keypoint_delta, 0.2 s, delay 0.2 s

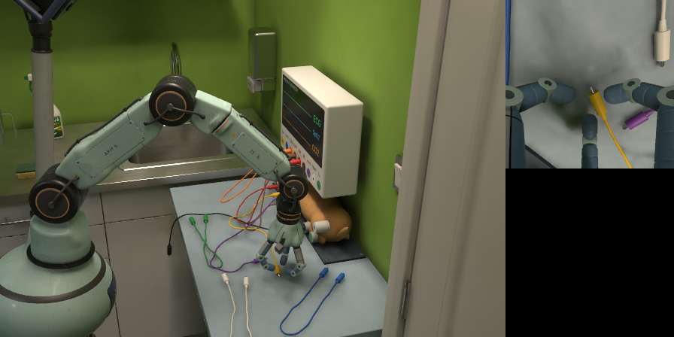R 68 864 1210, -10 99 -3, -71 -5 70, 34, tips 0 -25 133, 22 12 132, -21 12 132. Camera 887, 0 43 90, 100 1 0

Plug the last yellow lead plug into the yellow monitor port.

R500485500503500497496500503t500499500i501500500m499500500
